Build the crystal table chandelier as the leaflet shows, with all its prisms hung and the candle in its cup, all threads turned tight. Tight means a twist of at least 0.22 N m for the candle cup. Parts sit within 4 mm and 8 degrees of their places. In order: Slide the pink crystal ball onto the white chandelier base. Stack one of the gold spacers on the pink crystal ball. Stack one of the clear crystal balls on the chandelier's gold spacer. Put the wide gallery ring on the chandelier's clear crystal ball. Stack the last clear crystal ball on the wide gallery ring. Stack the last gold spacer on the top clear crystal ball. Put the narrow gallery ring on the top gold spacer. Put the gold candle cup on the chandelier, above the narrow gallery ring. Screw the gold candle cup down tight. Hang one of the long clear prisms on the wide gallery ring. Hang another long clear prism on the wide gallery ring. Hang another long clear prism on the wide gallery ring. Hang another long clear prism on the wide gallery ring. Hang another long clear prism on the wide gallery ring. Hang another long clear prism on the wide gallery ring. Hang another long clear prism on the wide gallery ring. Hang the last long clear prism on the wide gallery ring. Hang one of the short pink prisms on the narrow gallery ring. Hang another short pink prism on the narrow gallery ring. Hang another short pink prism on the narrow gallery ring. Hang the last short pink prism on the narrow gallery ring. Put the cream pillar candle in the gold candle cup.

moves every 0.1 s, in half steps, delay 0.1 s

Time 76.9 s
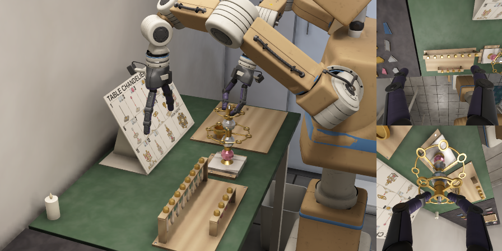C527 R530681633465591479549498413033t500475646i500525647e580601693 L478651555500600500536500593126t500575646i500426647e523577521

hold
R507482504
R514466507
R530458515501500498500
R541458525501498498500t500494500i500506500
R535480542503490495500t500487500i500513500
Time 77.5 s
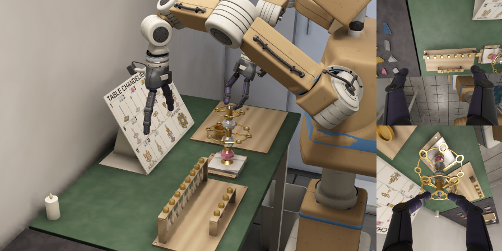C527 R533676635465591479549498413033t500475646i500525647e583597695 L478651555500600500536500593126t500575646i500426647e523577521

R522506558505480489500t500488500
R511528575510470485500e522512523
R505542583515466483500
R497552584517464484500
R492562581516464486500
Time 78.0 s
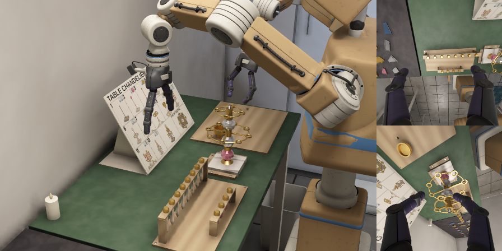C527 R538680654481596481568498426059t500462646i500537647e591599702 L478651556500600500536500593126t500575646i500426647e523576521

R485570573517466489500
R477574562516470490500
R471578557515472492500
R469580552516472495500
R468578549515474497500
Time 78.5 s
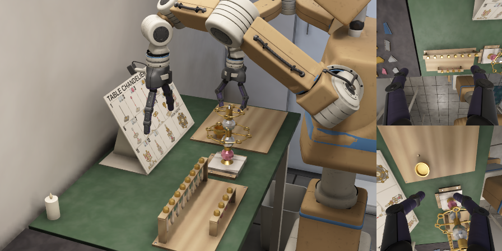C527 R533699672495599489585498447059t500462646i500538647e583606698 L478651556500600500536500593126t500575646i500426647e523576521

R468572544515476497500
R476554533513482497500
R486536520509488500500
R495518509
hold
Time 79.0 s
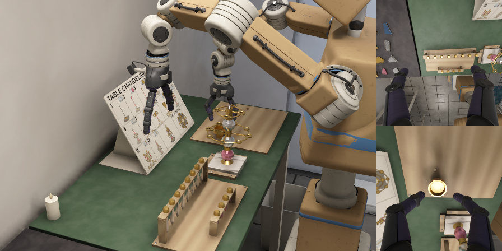C527 R526716683501600499593499464059t500462646i500538647e573617689 L478651555500600500536500593126t500575646i500426647e523576521

hold
hold
hold
hold
R502516496
R502532496
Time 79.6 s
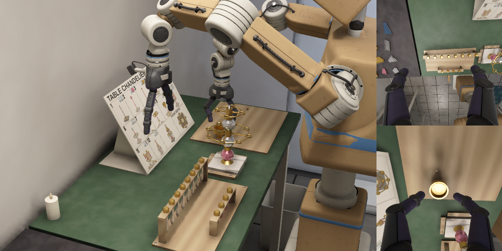C527 R525717683500600500593500464059t500462646i500538647e572618688 L478651555500600500536500593126t500575646i500426647e523576521

R502538496
R503534499e494540490
R503520499
hold
hold
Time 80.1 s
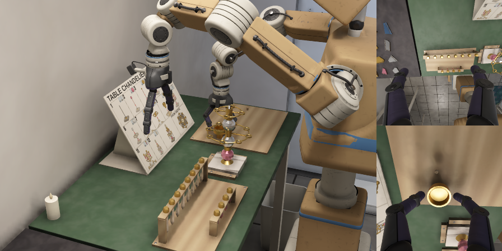C527 R525725683500600500593500464059t500462646i500538647e572625687 L478651555500600500536500593126t500575646i500426647e523576521

R504496497t500506500i500494500
Rt500503500i500496500
Rt500511498i500484497
Rt500505500i500495500
Rt500505500i500496500
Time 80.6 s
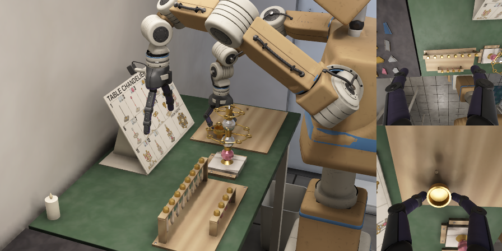C527 R525725683500600500593500464044t500469646i500529646e572625687 L478651555500600500536500593126t500575646i500426647e523576521

Rt500506499i500491499
Rt500515496i500476493
Rt500523492i500465486
R503494499i500467487
R503480499i500468488
R504464497t500521493i500470489
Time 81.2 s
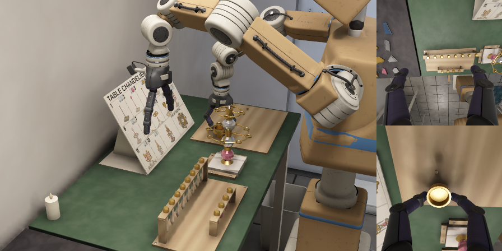C527 R525725683500600500593500464041t500471646i500528646e572624687 L478651555500600500536500593126t500575646i500426647e523576521

R504440488500496500500t500520494i500471490
R506420479500492500500t500519494i500472490
R506408467500488500500i500473491
R506402458501484498500t500518495
R507402452501480498500
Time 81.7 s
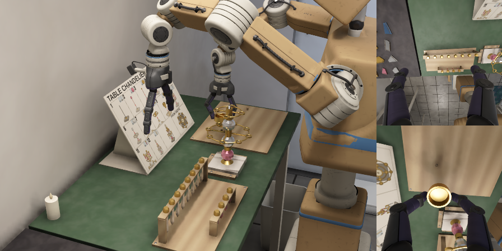C527 R526706678499600500596501471041t500471646i500528646e574610689 L478651555500600500536500593126t500575646i500426647e523576521

R509402448500478500500
R509406444498478499500
R507414438499476497500i500474491e496438460
R508416432501472498500e496432451
R510420427501472498500e499440450
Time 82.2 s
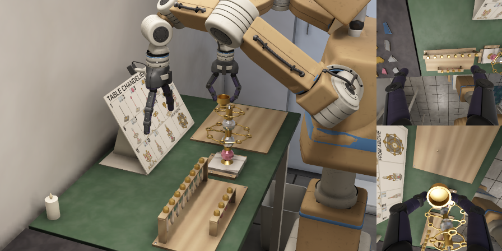C527 R527682663500600500600500492041t500470646i500528646e575593682 L478651556500600500536500593126t500575646i500426647e523576521

R511426422498470499500e497450449
R510434420498468499500e499450441
R510452415500466500500e496458437
R511474418500466500500
R510488433498472499500
